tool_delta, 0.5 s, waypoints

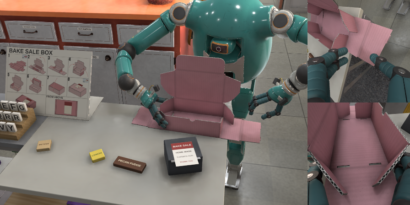R 34 812 1122, 78 54 -31, -34 -5 -94, 126, tips 0 -77 143, 12 81 142, -12 77 144. L 366 734 1003, -54 82 21, 84 54 4, 46, tips 0 32 145, 12 -30 147, -12 -31 147. Base. Camera 1600, -3 55 83, 100 5 0

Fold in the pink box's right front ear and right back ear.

R495499502499500501498t500524507i500490504m500471507 L497522500493496536499t500500500i500501500m500500499 B500500500
